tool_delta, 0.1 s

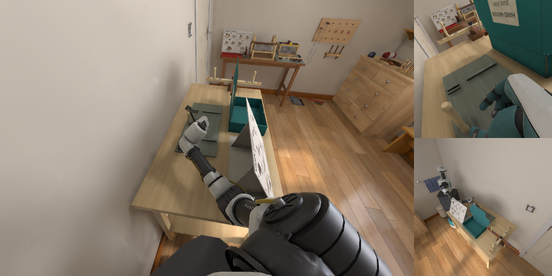R -53 531 664, -51 57 64, 79 1 62, 15, tips 15 26 124, 15 69 125, 6 43 74, -10 40 66, -21 39 60. Base. Head -40 42. Camera 622, 2 70 71, 100 -3 0

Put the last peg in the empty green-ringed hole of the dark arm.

R500501510500500500501t500500500i500500500m500500500l501500500 B500500500 E500500
